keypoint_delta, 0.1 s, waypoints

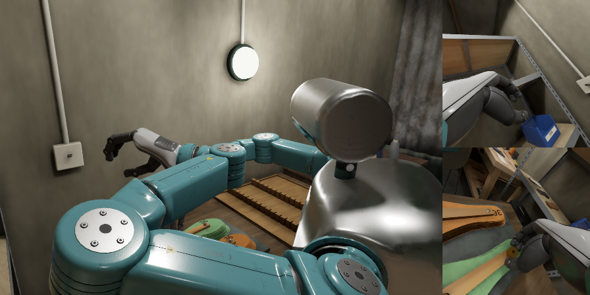R -135 539 828, 0 100 0, -36 0 -93, 29, tips 15 25 124, 24 69 125, 6 69 125. L -200 221 587, -79 55 27, 58 81 4, 31, tips 15 -24 125, 24 -70 125, 6 -70 125. Base. Camera 614, 0 30 95, 100 0 0

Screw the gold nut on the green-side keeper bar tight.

R500500499476500495522500507t501505500i500495500m501495500 L498500499503505501498498501t500500500i500500500m500500500 B500500500
